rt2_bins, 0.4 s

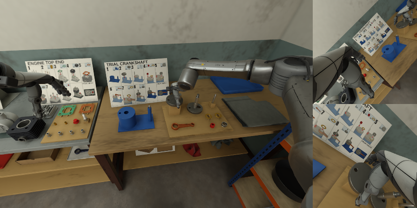R 726 -241 120, 3 0 -100, 100 -5 3, 104, tips 8 -17 130, 25 119 131, 7 119 132, -11 120 128. L 549 270 324, 1 0 -100, -94 34 -1, 104, tips 9 10 133, 25 -112 135, 6 -113 135, -11 -113 131. Base. Camera 139 -16 631, 73 -14 -66, -19 -98 0

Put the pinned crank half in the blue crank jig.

0 128 129 125 128 128 128 0 128 131 130 128 124 131 128 126 130 128 124 130 128 128 128 128 128 128 0 128 128 128 128 128 128 128 128 128 128 128 128 128 128 128
